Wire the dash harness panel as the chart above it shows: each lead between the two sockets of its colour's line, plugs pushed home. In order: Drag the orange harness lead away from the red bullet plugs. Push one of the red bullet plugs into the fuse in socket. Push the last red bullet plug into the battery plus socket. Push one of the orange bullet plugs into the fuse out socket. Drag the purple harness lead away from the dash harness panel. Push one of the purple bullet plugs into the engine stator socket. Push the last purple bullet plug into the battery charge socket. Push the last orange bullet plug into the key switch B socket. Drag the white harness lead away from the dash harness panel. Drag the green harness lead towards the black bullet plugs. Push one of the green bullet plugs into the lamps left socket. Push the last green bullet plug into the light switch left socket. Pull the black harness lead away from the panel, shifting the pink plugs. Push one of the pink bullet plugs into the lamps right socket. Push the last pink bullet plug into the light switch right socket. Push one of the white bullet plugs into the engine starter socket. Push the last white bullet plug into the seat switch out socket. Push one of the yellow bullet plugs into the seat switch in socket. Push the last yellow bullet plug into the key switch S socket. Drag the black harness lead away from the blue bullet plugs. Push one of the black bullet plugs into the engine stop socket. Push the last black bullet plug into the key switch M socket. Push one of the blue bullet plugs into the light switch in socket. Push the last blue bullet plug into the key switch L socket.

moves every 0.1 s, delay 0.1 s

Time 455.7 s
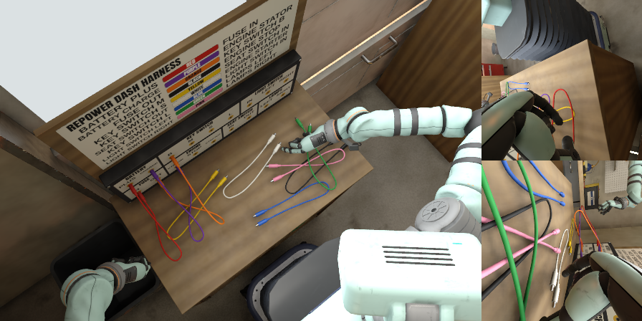C572 R535760345453579540422484439051t516496604i512582605m505537562e642708334 L430732260462580547409458498011t514477590i514444591m505464563e439674171

R500493499t497502500
hold
hold
hold
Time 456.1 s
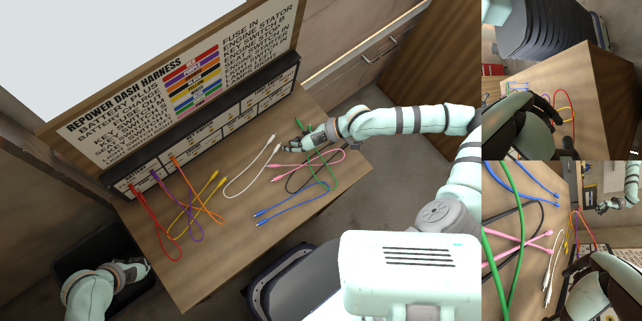C572 R535757345453579540422484439050t513497604i512582605m505537562e643706335 L430732260462580547409458498011t514477590i514444591m505464563e439674171

hold
hold
R501496499t500501499i500498498
R501494499t500505495i500491490
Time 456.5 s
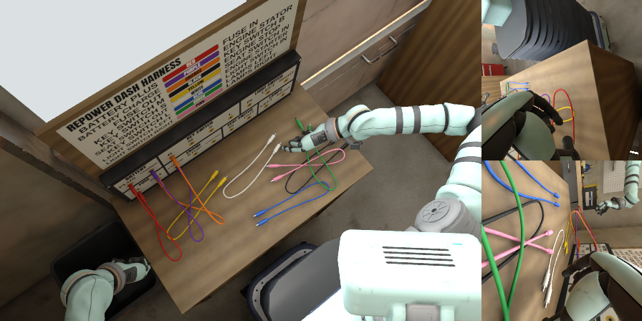C572 R535757345453579540422484439049t513497604i512582605m505537562e643706335 L430732260462580547409458498011t514477590i514444591m505464563e439674171

R500490499t500511489i500488487
R500485500500501500500t500511488i500490489
R502482503500502499500t500510490i501491494
R503482506501502498500t501509495i501490498
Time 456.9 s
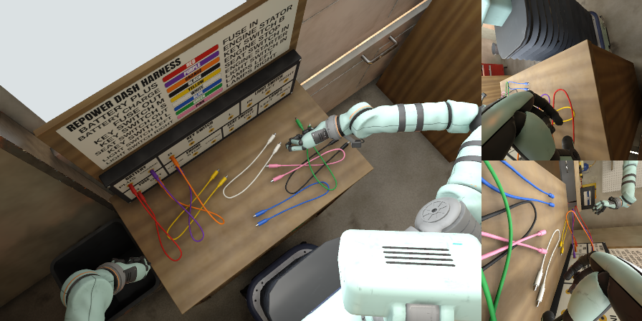C572 R535752345453579540422485440031t513509594i513568592m505537562e643704335 L430732260462580547409458498011t514477590i514444591m505464563e439674171

R504491512502504497500t501510498i501489499
R505499517503506497500t501510500i500495500
R506503519503506496500i501496500
R507504520503506495500t499497500i500499500
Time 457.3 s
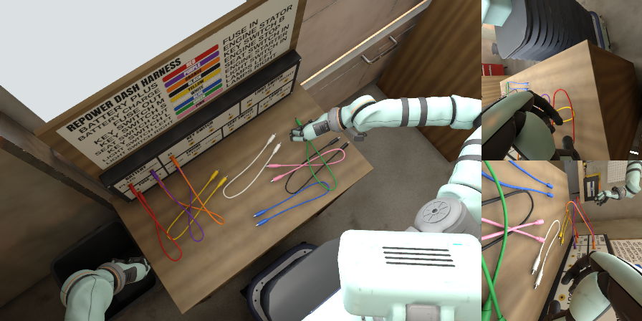C572 R537750352460579546417490445015t514520591i514558591m505537562e643700335 L430732260462580547409458498011t514477590i514444591m505464563e439674171

R507504520503506495500t500495500i500498500
R506505519503507496500t500500499
R505510513502505497500t501503500
R503515507501503498500t501504500
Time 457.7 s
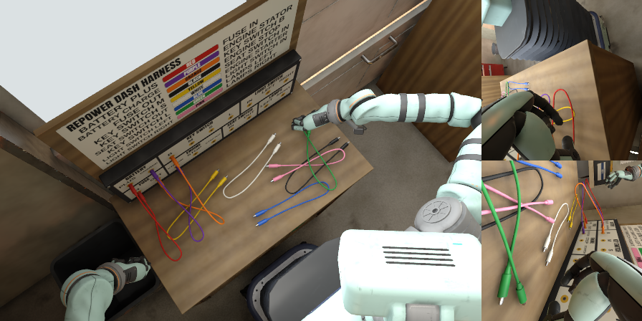C572 R540753361470580552412498452015t514519591i514556591m505537562e642700336 L430732260462580547409458498011t514477590i514444591m505464563e439674171

R502515503t500501500i500498500
R501513501t500503499i501496499m500500499
R501508499t500500499i500499500m500500501
R501504499t500503499i500498499m500500499
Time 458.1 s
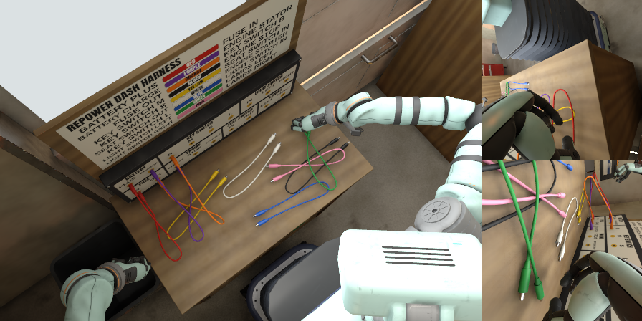C572 R540760362472580553411499454011t514522590i515554591m505537562e641704336 L430732260462580547409458498011t514477590i514444591m505464563e439674171

Rt500501501i499502501m500500501
Rt500501501
hold
Ri500501500
R500499499
R500502499501500499500
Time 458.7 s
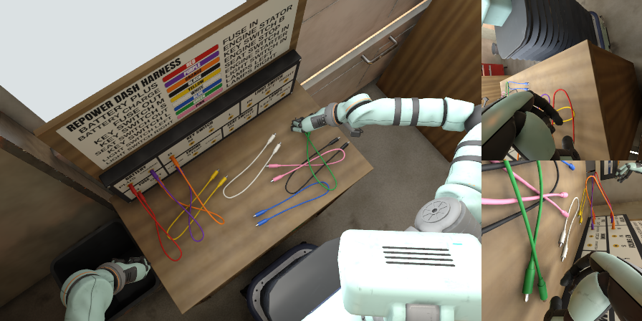C572 R540761362472580553411499454010t514523591i514556592m505537563e641705336 L430732260462580547409458498011t514477590i514444591m505464563e439674171

R501506499501501499500
R501509498
R501510498
R500508499
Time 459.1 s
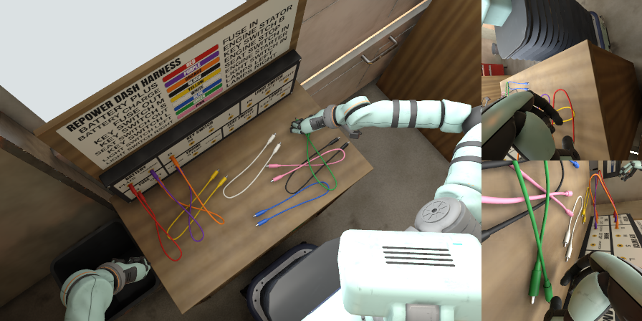C572 R540763362473580554411500454010t514523591i514556592m505537563e641708335 L430732260462580547409458498011t514477590i514444591m505464563e439674171

R500506499
R501504499
R501502500
R501501500
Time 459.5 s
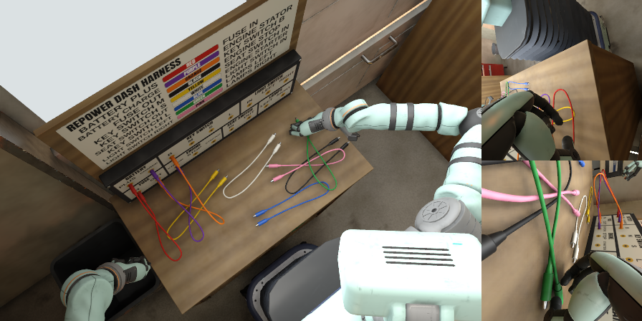C572 R540767362473580554411500455010t514523591i514556592m505537563e640710335 L430732260462580547409458498011t514477590i514444591m505464563e439674171

hold
hold
R501498499t500503500i500497500
R501497499t501505500i501495500
R500497499
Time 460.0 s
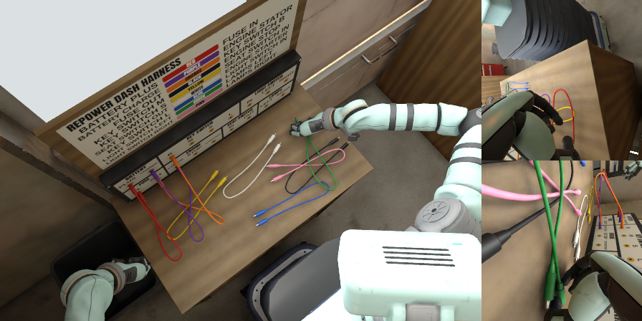C572 R540768362473580554411500455010t514524591i514556592m505537563e640710335 L430732260462580547409458498011t514477590i514444591m505464563e439674171

Rt500503500i500495500
Ri500495500
Ri501495500
Rt500497499i500499499
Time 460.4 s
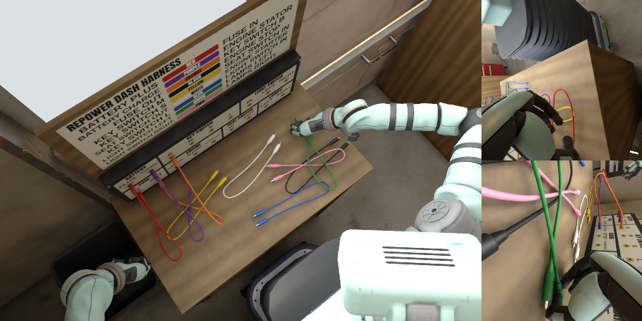C572 R540767362473580554411500455002t515528591i515549592m505537563e640710335 L430732260462580547409458498011t514477590i514444591m505464563e439674171

Rt500500498i500498498m500500499
Rt501504497i501496497m500500497
Rt501506498i501494497
R501498499m500500497
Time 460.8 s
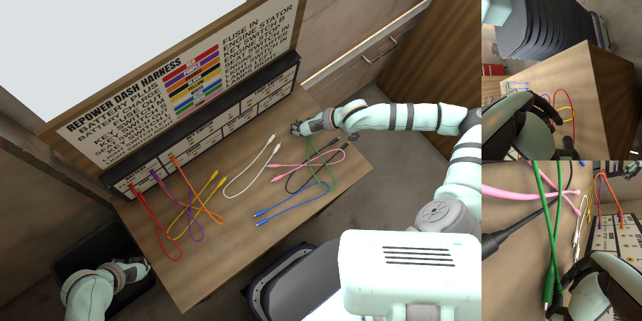C572 R540767362473580554411500455002t515528589i516548591m505537561e640710335 L430732260462580547409458498011t514477590i514444591m505464563e439674171

Rt501506498i501494497m500500497
Ri501493497
Rm500500497
Rt501508497i502492496
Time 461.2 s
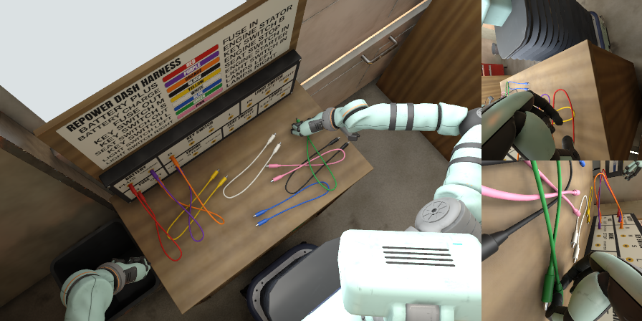C572 R540767362473580554411500455002t515528590i515547591m505537558e640710335 L430732260462580547409458498011t514477590i514444591m505464563e439674171

R501494499t501514493i503487492m500500497
R500488499t502517491i504485490
R500479499t502518490i503484489m500500498
R497472498500499500500i504483488m500501498
